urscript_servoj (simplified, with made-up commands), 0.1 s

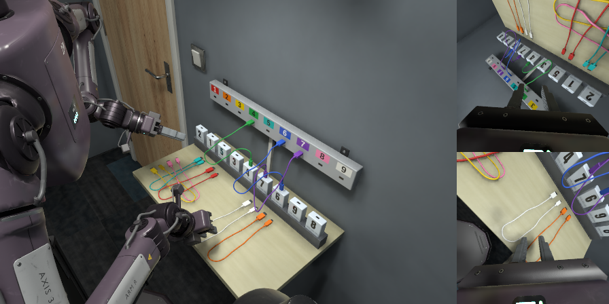R joints 8 43 -69 113 8 -49 -11, 367 -40 56, 52 29 -80, 85 -22 48, 23. L joints 34 79 -123 133 68 -16 83, 341 230 197, 89 -22 -41, -10 78 -62, 36. Torso joints 946. Base. Camera 280 -587 796, 20 75 -63, 97 -26 0
right: servoj([0.1399, 0.7419, -1.2048, 1.9702, 0.1434, -0.8524, -0.1884])
right: rq_move(201)
left: servoj([0.5997, 1.3742, -2.1419, 2.3174, 1.1823, -0.2759, 1.4402])
left: rq_move(172)
set_torso([0.946])
set_base([0.000, 0.000, 0.0000])

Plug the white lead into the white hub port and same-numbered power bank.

right: servoj([0.1189, 0.5302, -1.0418, 1.8421, 0.0215, -0.9449, 0.0643])
left: servoj([0.5992, 1.3714, -2.1432, 2.3154, 1.1836, -0.2753, 1.4425])
set_base([0.000, 0.000, -0.0002])
